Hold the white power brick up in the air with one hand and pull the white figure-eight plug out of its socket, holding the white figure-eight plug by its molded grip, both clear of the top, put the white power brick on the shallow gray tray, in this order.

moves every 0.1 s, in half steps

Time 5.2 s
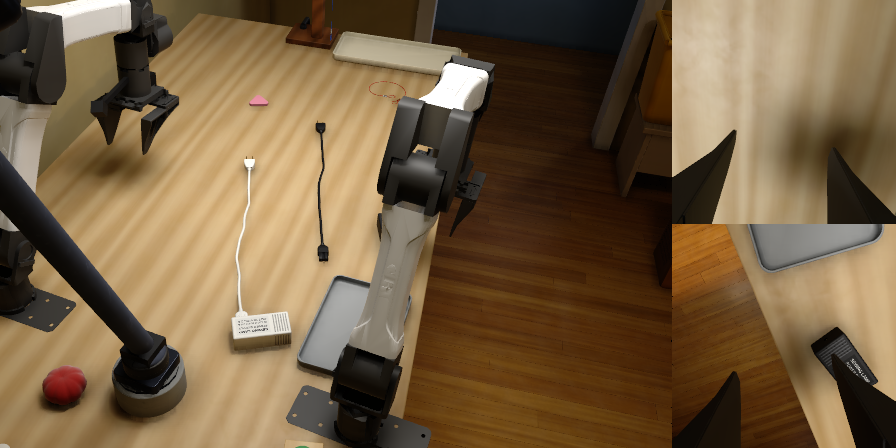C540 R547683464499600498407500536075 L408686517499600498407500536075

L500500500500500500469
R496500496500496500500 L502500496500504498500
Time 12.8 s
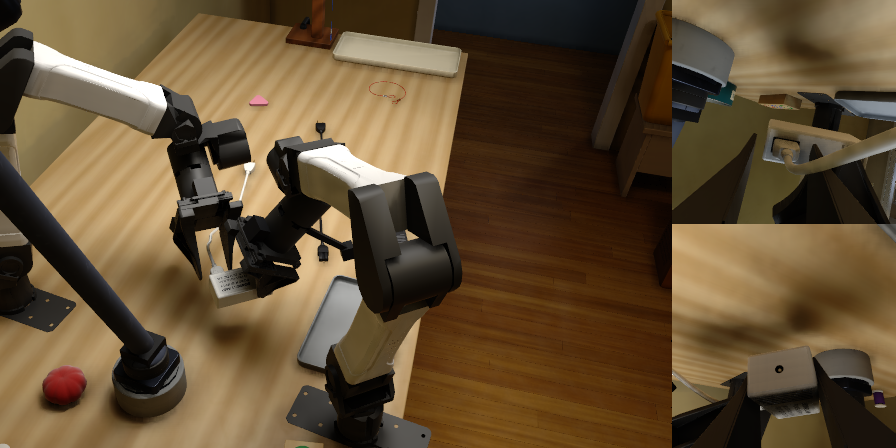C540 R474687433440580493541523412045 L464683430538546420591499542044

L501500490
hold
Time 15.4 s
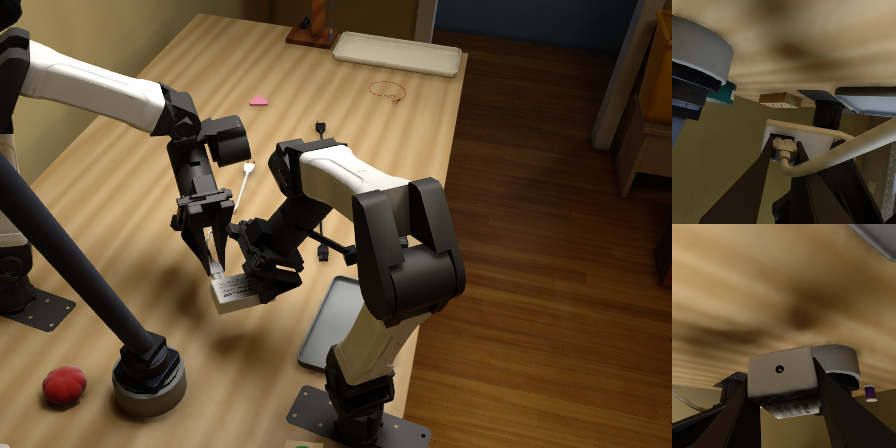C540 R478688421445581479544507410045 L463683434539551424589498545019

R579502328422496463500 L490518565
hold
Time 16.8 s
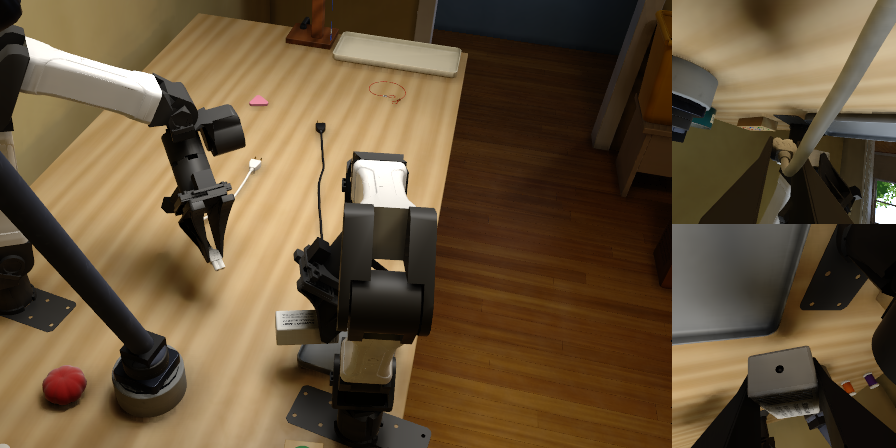C540 R504690413449584483509485402045 L462685442542560432586497551019

R548498540516536501500 L502498502
R548498540516534499500 L509506493506506499500
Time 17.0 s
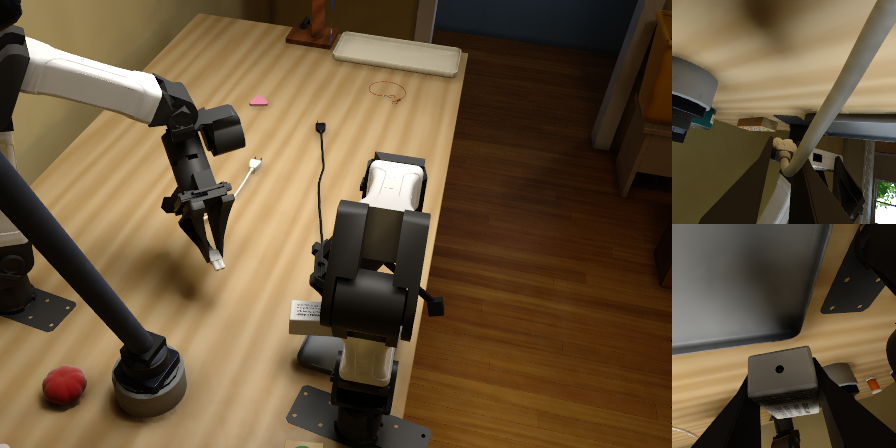C540 R510690416448585493497490401045 L462686442542560432586497550019

R548498544516534499500 L518514480508512499500
R548504544516536501500 L533530461508522499500
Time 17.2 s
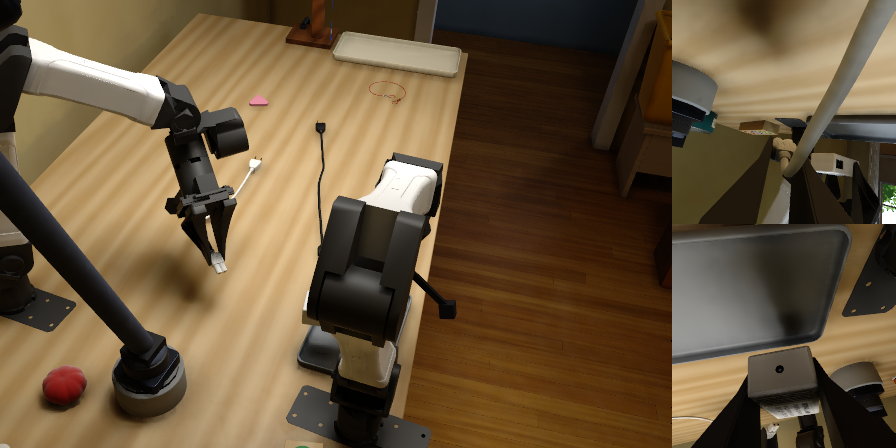C540 R515691420449586504485495401045 L463687440539562432588496547019

R546514542516534501500 L543544446510532499500
R531536531512524501500 L549550439512536499500
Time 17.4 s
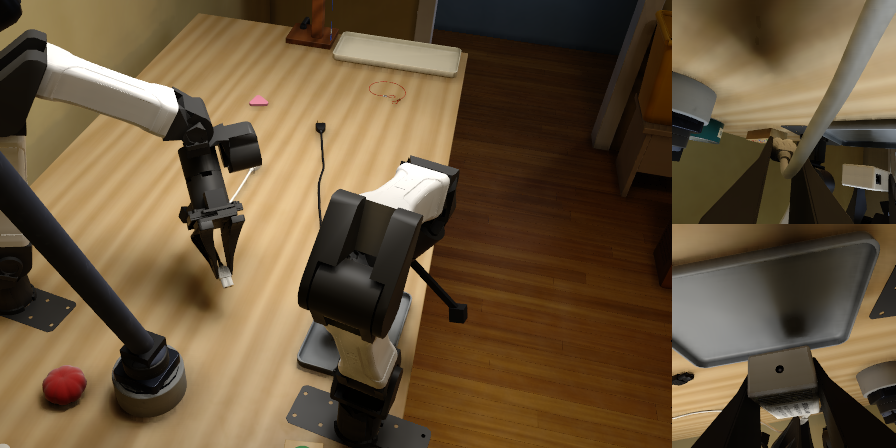C540 R520692424451586514474501404045 L467691435532564430592495538019

R514554519508514503500 L545550442512534499500
R503554508 L533548459508524499500
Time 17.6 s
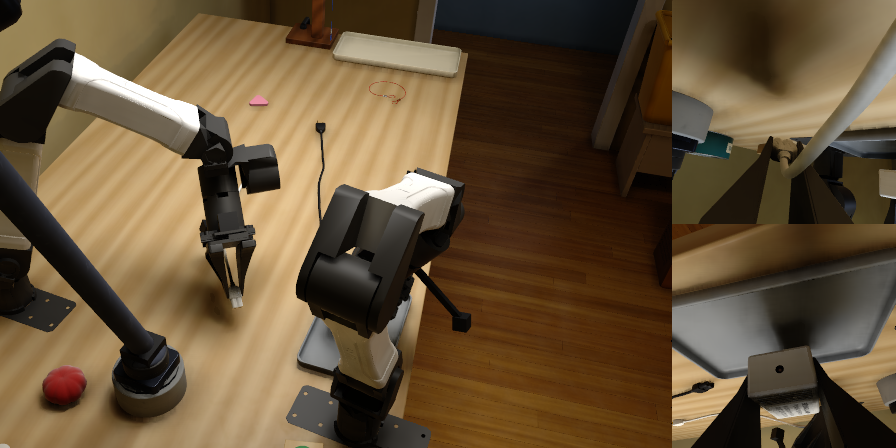C540 R522698426453586519469504405045 L472696429524566429596493526019

R498542504 L518548476506514499500
R496532504 L507542487
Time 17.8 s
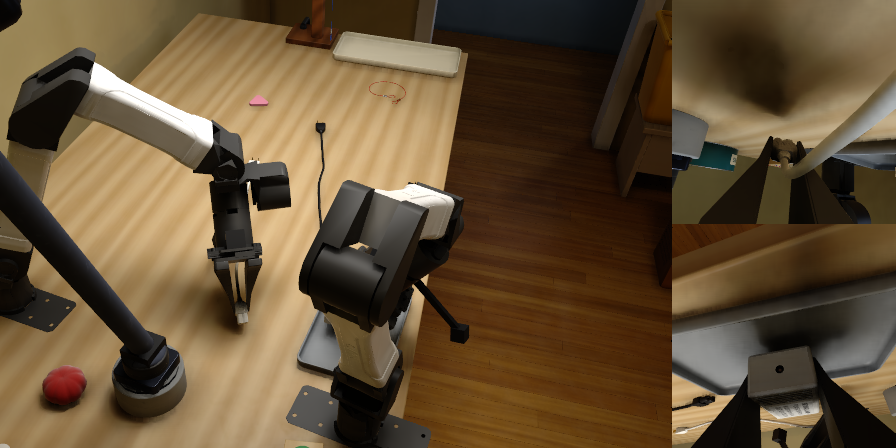C540 R523702426453586519468504405045 L474700426520568429598492521019

R494530505 L504536496
R494524505 L502528500
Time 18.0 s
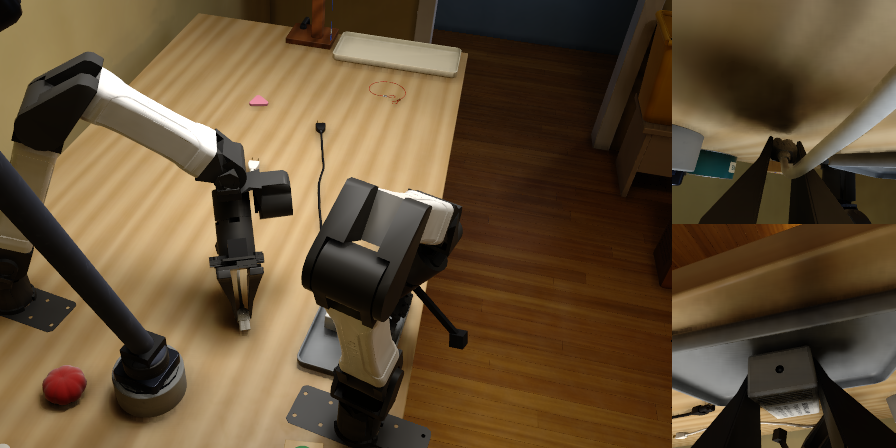C540 R523706427453586519468504405045 L475704425520568430598491520019

R496516502 L500522500
L498516498
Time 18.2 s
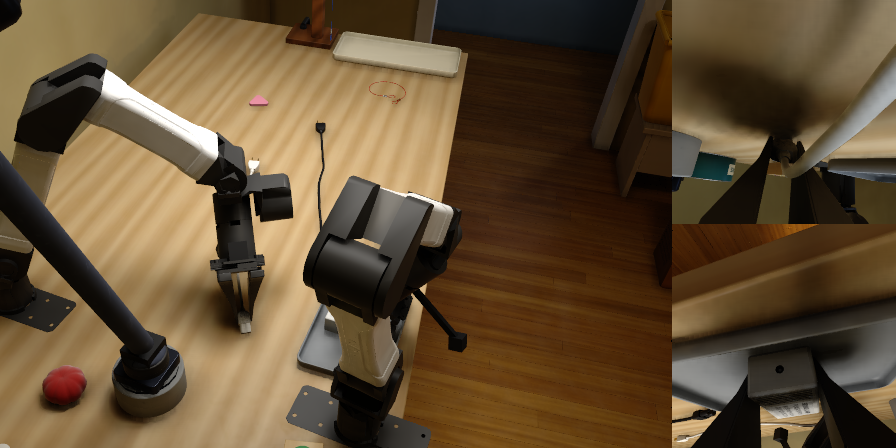C540 R523706427453586520467504406045 L475705425521568429598491520019

hold
hold
R494510503500500502530 L498516500500502500525
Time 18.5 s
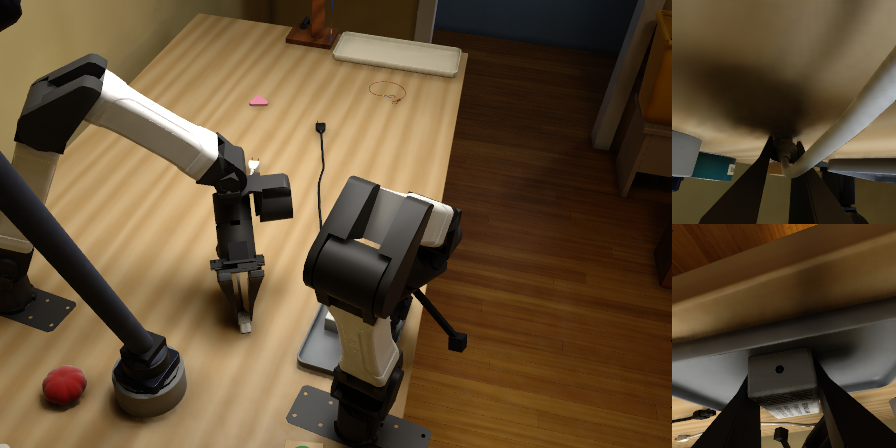C540 R523706427453586520467504406045 L475705425521568429598491520019

hold
hold
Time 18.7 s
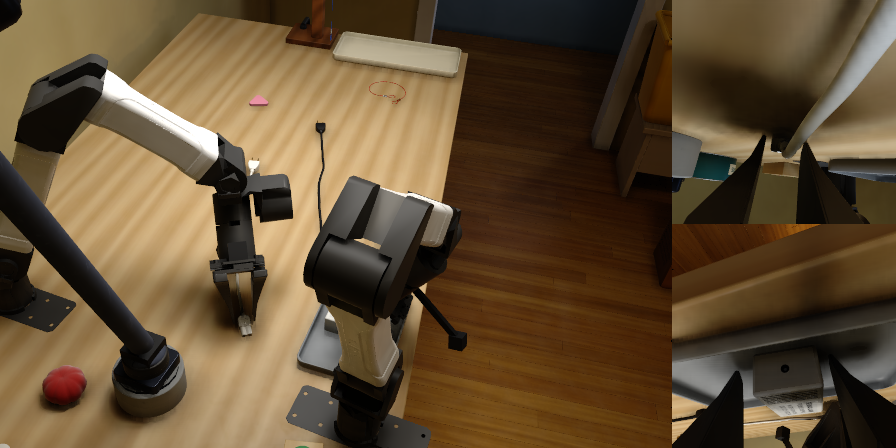C540 R523706428453586521467505406075 L475705426521567429598491520040

hold
R493504493 L498508500
